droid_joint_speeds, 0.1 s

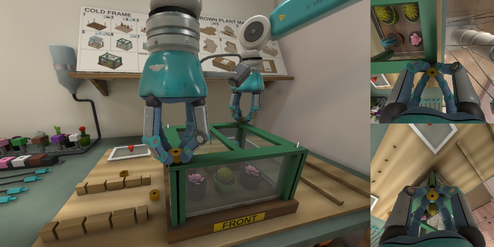R joints 106 63 -108 97 -69 69 48, 487 -279 1017, 0 0 -100, -100 3 0, 17, tips 0 -15 123, 16 0 123, 0 15 123, -15 0 123. L joints 108 21 -86 100 -75 75 -41, 330 -45 1017, 0 0 -100, -76 -65 0, 17, tips 0 16 122, 15 0 123, 0 -15 123, -16 0 123. Torso joints 470. Base. Camera 168 -21 1109, 93 -22 -29, -23 -97 0

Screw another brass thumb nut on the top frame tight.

[0.13, -0.04, -0.18, 0.00, 0.11, -0.09, 2.08, 0.98, 0.000, 0.000, 0.000, 0.000, 0.000, 0.000, 0.000, 0.000, 0.000, 0.000, 0.000, 0.000, -0.19, -0.03, 0.19, -0.03, -0.13, 0.21, -2.12, 0.98, 0.000, 0.000, 0.000, 0.000, 0.000, 0.000, 0.000, 0.000, 0.000, 0.000, 0.000, 0.000, 0.001, 0.000, 0.000, 0.00]
